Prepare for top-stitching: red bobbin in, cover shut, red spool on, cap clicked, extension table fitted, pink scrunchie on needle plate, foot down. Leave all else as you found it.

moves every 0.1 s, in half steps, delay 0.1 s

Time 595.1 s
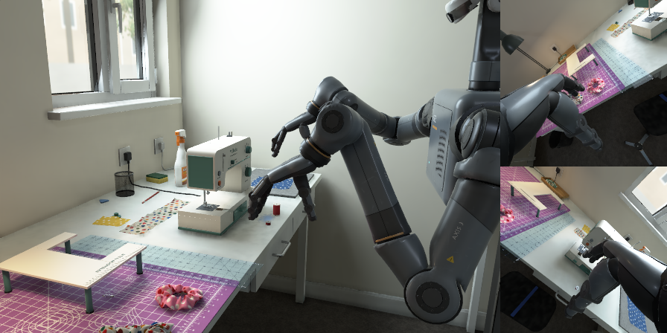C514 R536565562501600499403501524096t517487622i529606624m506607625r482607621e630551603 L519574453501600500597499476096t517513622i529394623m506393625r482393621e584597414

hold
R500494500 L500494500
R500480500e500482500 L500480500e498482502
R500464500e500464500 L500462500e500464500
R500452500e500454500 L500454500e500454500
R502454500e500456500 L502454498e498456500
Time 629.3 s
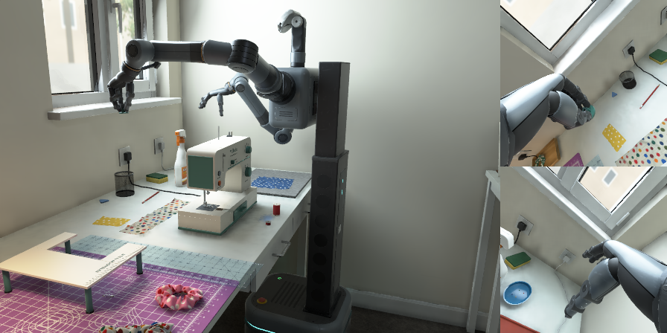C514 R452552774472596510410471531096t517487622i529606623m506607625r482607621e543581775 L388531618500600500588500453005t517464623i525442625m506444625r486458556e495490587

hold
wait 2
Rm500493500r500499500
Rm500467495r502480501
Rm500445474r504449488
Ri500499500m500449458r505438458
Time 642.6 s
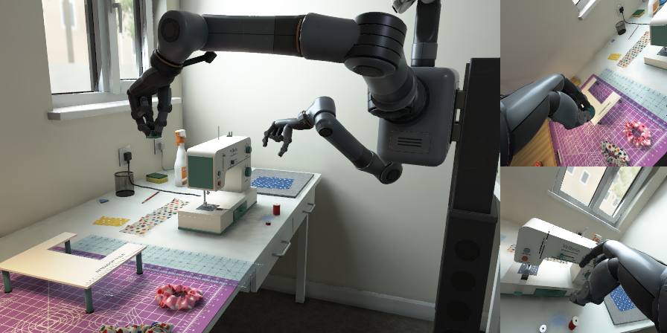C514 R523570599460591507437467571031t517512624i526574625m506544575r487540567e627587606 L450530468500600500585500447005t517464623i525442625m506444625r486458556e554490430

R515562496481530507500t500508500
R515562494481530509500t500500499i500495499
R513564494481530509500t501513498i499485496m500500498r500500498e528506490
R513564494481530509500t500504500i500501500m500499500r500500499e522502501
R515564496481528507500t500509499i500496499m500500499e524504485
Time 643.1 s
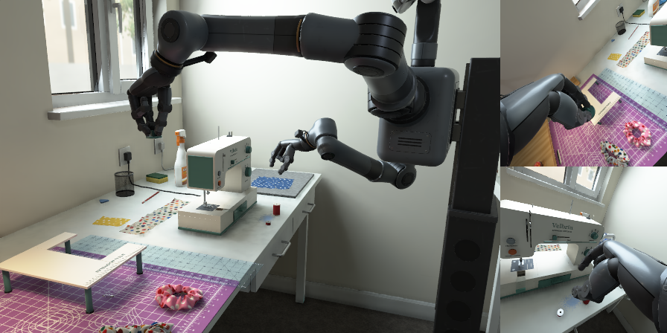C514 R526587597454589503463478590013t518523623i525562623m506544574r487540566e635589601 L450530468500600500585500447005t517464623i525442625m506444625r486458556e554490430

R515562496481528507500t499498501i501508502m500500501r500500501e520504485
R515562494481530509500e515502494
R515562494481530509500e514502490
R515562494481530509500t500498500i500502500e511500495
R515562494481530509500e507500493
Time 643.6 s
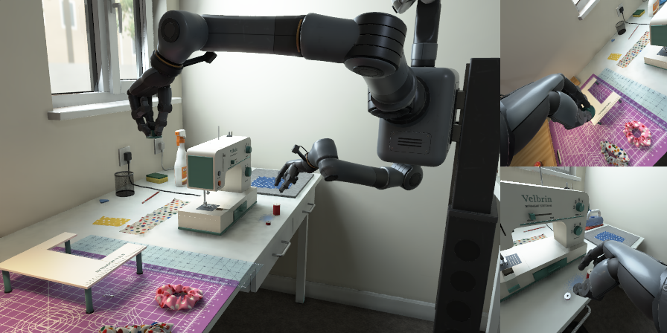C514 R530604595447585501490493599017t517523624i526570625m506544575r487540567e640589598 L450530468500600500585500447005t517464623i525442625m506444625r486458556e554490430

R513562496481530507500e507502491
R513560494481528507500e503502496
R513554494483526508500e505500495
R511546495487522506500
R508532497489514505500
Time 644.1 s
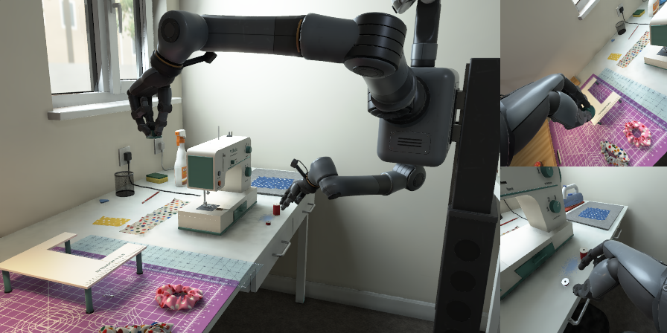C514 R533619594441581501516510598018t517522624i526570625m506544575r487540567e641589595 L449530468500600500585500447005t517464623i525442625m506444625r486458556e554490430

R504520499494508503500
R502508500
R502502500500502500500
hold
R500500500
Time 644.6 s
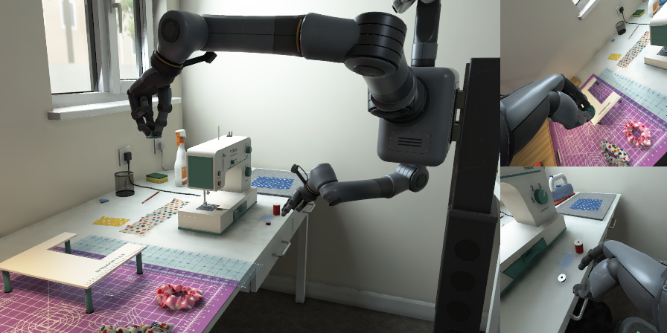C514 R534623594440580502522514596018t517522624i526570625m506544575r487540567e642590594 L449530468500600500585500447005t517464623i525442625m506444625r486458556e554490430

hold
hold
R492504503
R483508506
R471512508
R460518511
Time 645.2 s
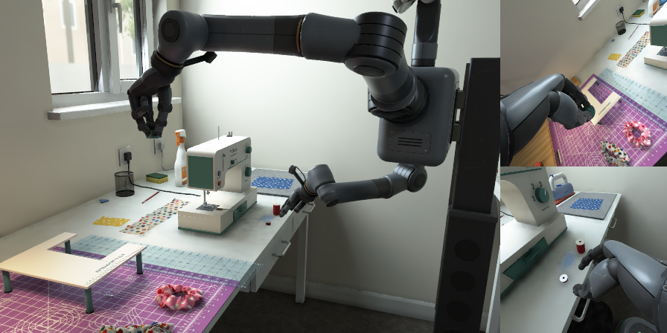C514 R531625595440580502522514597018t517522624i526570625m506544575r487540567e639590594 L450530468500600500585500447005t517464623i525442625m506444625r486458556e554490430

R456522514
R456526514
R466524510e469498508
R479520507
R491516505
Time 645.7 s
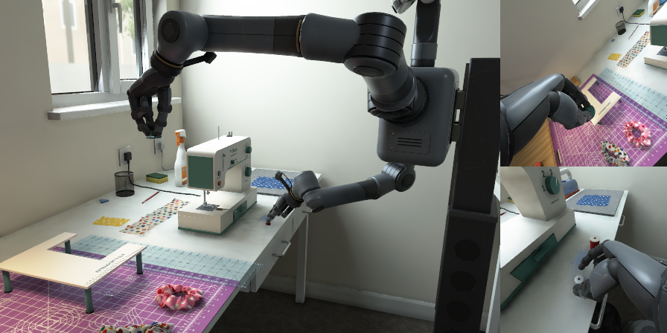C514 R521631597440580502522514597018t517522624i526570625m506544575r487540567e630589594 L449530468500600500585500447005t517464623i525442625m506444625r486458556e554490430

R498508502
R500504500
hold
hold
R500498500
hold
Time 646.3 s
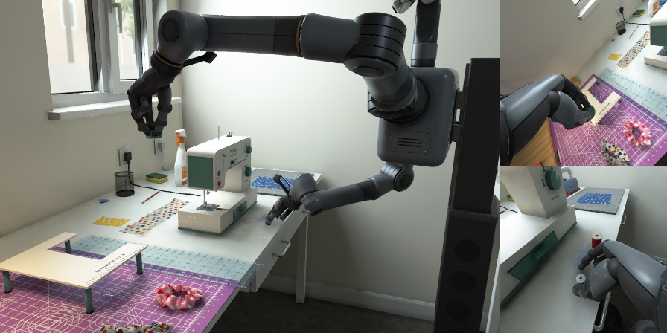C514 R520632598440580502522514597018t517522624i526570625m506544575r487540567e630589594 L449530468500600500585500447005t517464623i525442625m506444625r486458556e554490430

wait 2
R502502500
R502504500
R502506500
R502508500
R502508500
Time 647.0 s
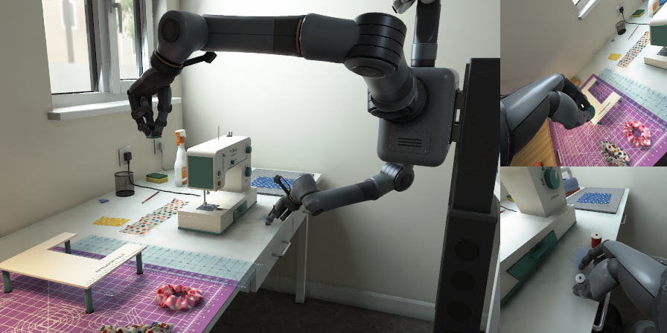C514 R521634597440580502522514597018t517522624i526570625m506544575r487540567e630589594 L450530468500600500585500447005t517464623i525442625m506444625r486458556e554490430

R500508500
R500508500
R500500500
hold
hold
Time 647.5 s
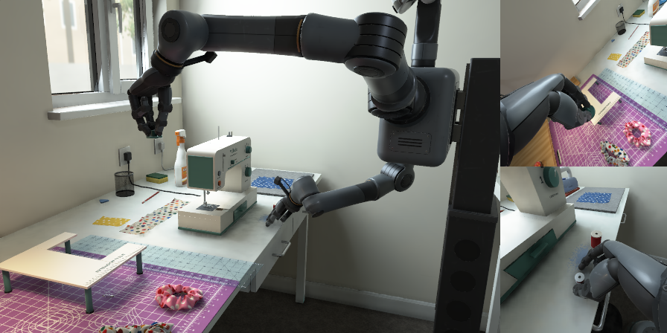C514 R521634598440580502522514597018t517522624i526570625m506544575r487540567e630589594 L450530468500600500585500447005t517464623i525442625m506444625r486458556e554490430

hold
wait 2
Rt500504500i500497500
Rt500506500i500495500
Rt500506500
Rt500505500i500495500
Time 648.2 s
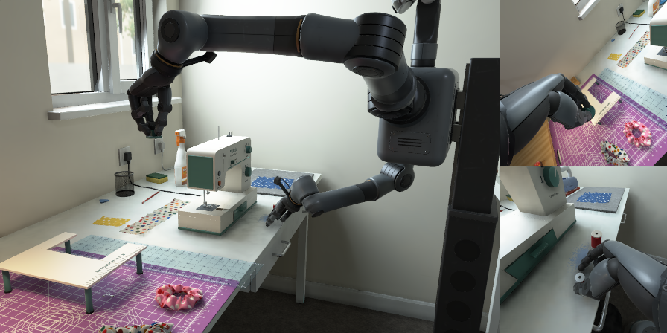C514 R521634598440580502522514597011t517527624i525566625m506544575r487540567e630589594 L450530468500600500585500447005t517464623i525442625m506444625r486458556e554490430

Rt500505500i500495500
Rt500505500i500495500
Rt500501500i500499500
Rt500504498i500496498m500500499r500500499
Rt500508497i499492497m500500497r500500497
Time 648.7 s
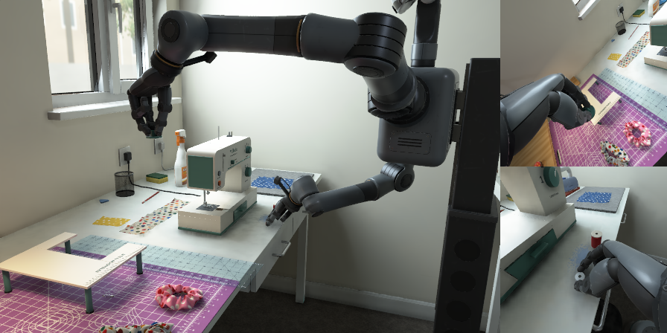C514 R521634597440580502522514597007t517530624i525563625m506544575r487540566e630589594 L450530468500600500585500447005t517464623i525442625m506444625r486458556e554490430

Rt500506498i499495498
Rt501504499i500497499m500500497r500500497
Rm500500497r500500497
Rm500500497
Rr500501499
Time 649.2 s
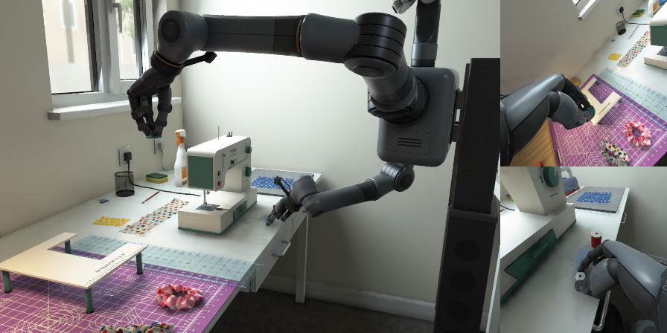C514 R521634598440580502522514597006t517531623i525563624m506544570r487540562e630589594 L450530468500600500585500447005t517464623i525442625m506444625r486458556e554490430

hold
hold
R500496500
R500492500
R498482498
R493472495
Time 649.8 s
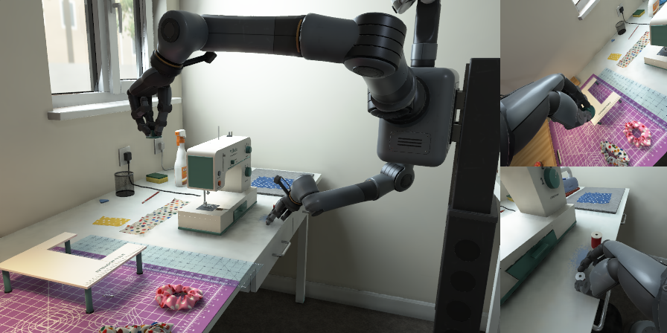C514 R521632597440580502522514597006t517531623i525563624m506544569r487541561e630589594 L450530468500600500585500447005t517464623i525442625m506444625r486458556e554490430

R480462487
R465456477
R448452467
R435454461e426482482
R426454454498500500500e411472498
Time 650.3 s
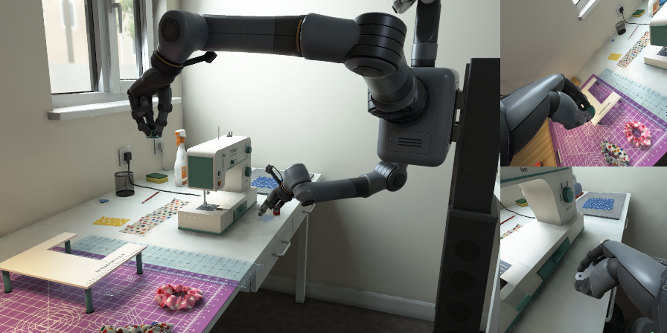C514 R510621591440580502522514597006t517531623i525563624m506544569r487541561e618587590 L450530468500600500585500447005t517464623i525442625m506444625r486458556e554490430

R424456451e403462513
R433462459e411458516
R446468468e428458512
R463476477t501505499i500495499m500500499r500500499e451468505
R478486485t501506499i500494499m500500498r500500498e469480502
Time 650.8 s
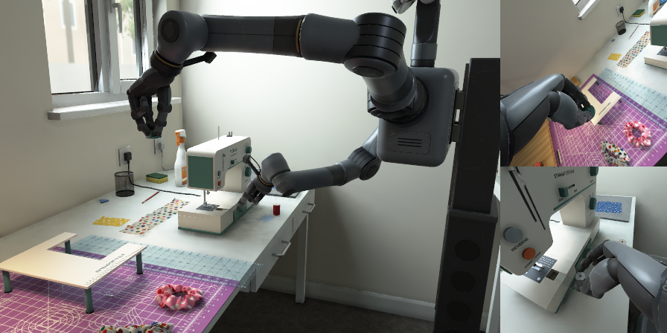C514 R493612580440580502522515596006t517531623i525563625m506544569r487541561e597577592 L449530468500600500585500447005t517464623i525442625m506444625r486458556e554490430

R491494493t501503499i500496499e486490502
hold
R500500502m500500501r500500501
R500500502i500497499
hold
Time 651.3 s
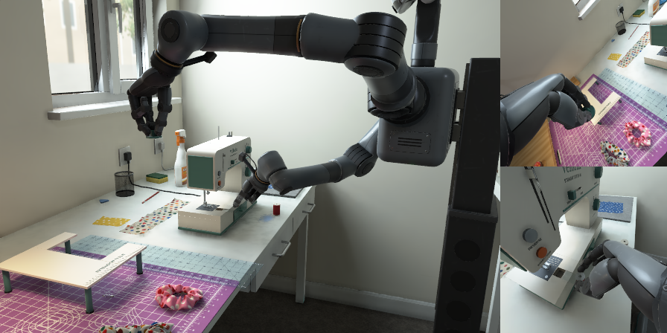C514 R492611579440580501522515596007t517530623i525562625m506544568r487541561e595575592 L450530468500600500585500447005t517464623i525442625m506444625r486458556e554490430

hold
R496500501
R489502505e487490508
R479504509e476482515
R470506512e470474516
R466506514e468470512
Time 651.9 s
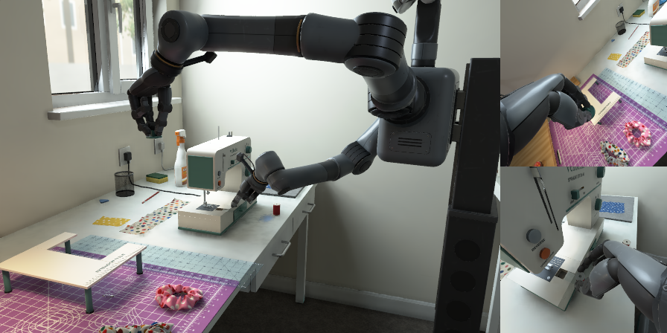C514 R489612581440580502522515596007t517530623i525562625m506544568r487541561e591572595 L450530468500600500585500447005t517464623i525442625m506444625r486458556e554490430

R464506515e466468510
R466506514e469470508
R470504512t500505499i499496499e471470506
R477504509t500506499i499495499m500500499r500500499e477476503
R483504508t501505499i500496499e484482500
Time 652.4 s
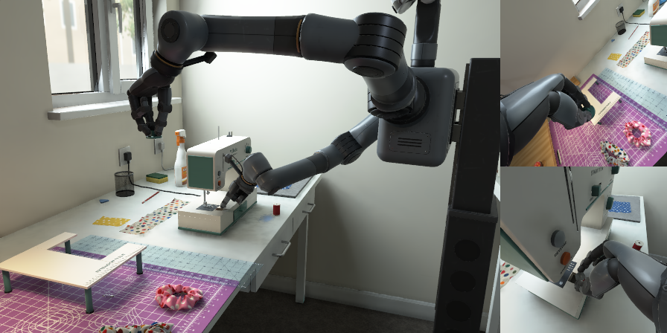C514 R480614584440580502522515596006t517530623i525562625m506544568r487541561e583564596 L449530468500600500585500447005t517464623i525442625m506444625r486458556e554490430

R487504504t501503500i500497499e488486500
Rm500500501r500500501e490488503
R498500502
hold
R500500500
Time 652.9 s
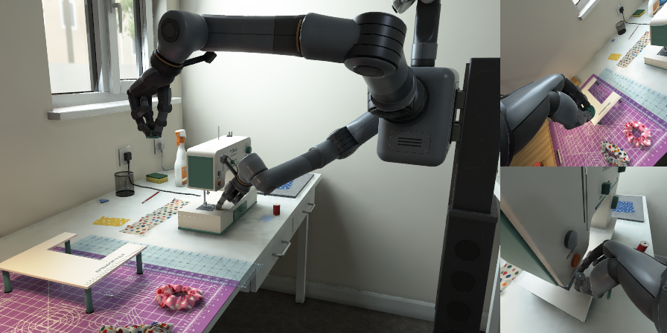C514 R477614585440580501522515596007t517530624i525562625m506544568r487541561e581561597 L449530468500600500585500447005t517464623i525442625m506444625r486458556e554490430

hold
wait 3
R500504500
R500506500e495494505
R502506500e495492509
R502506500e495494507
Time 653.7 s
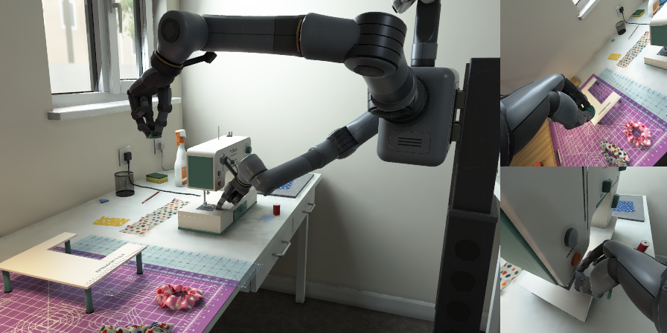C514 R477615585440580501522515596007t517530624i525562625m506544568r487541561e580560597 L450530468500600500585500447005t517464623i525442625m506444625r486458556e554490430

R500508500e495494505
R500506500e495494503
R500500500e503502496
R500498500
hold
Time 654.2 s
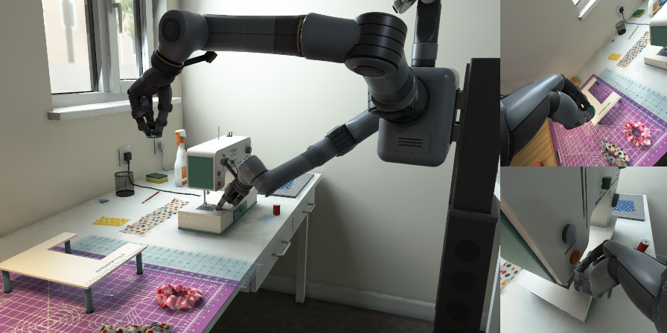C514 R477616585440580501522515596007t517530624i525562625m506544568r487541561e580560597 L450530468500600500585500447005t517464623i525442625m506444625r486458556e554490430

hold
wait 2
R500500502t500502499i500498499
Rt500501500i500499500
Rt500499500i500501500
Rt500498500i500502500
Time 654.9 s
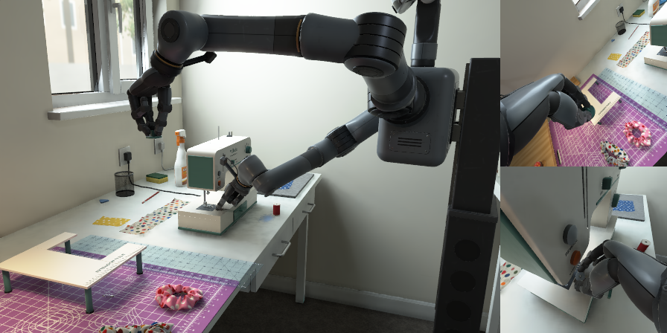C514 R477616585440580501522515596007t517530624i525563625m506544568r487541561e580560598 L449530468500600500585500447005t517464623i525442625m506444625r486458556e554490430

Rt500497500i500502500
Rt500497500i500503500
Rt500496500i500503500m500500502r500499502
Ri500503500m500500504r500499504
Rm500500504
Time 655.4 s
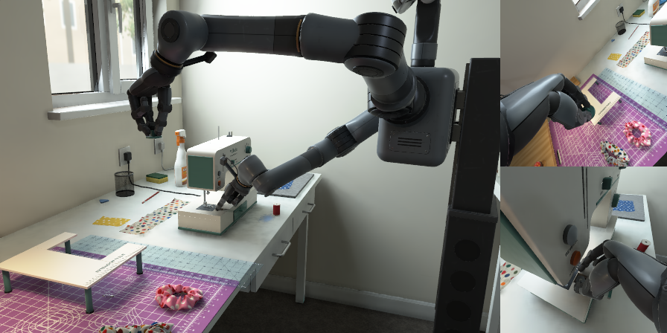C514 R477616585440580501522515596014t517525624i525567625m506544570r487541562e580560598 L449530468500600500585500447005t517464623i525442625m506444625r486458556e554490430

Rm500500503
Rr500500501
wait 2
R502496498
R506492499
R515488496m500500501
